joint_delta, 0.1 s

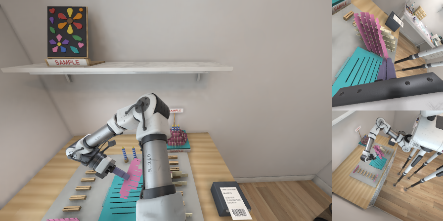R joints 0 121 -120 107 -52 111 136, 544 158 169, -20 -80 -56, -65 -32 69, 1. Torso joints 674. Base. Camera 261 -3 652, 87 -3 -49, -4 -100 0

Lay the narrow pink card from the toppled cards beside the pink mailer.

R524500573513486480478499 T499 B500500500
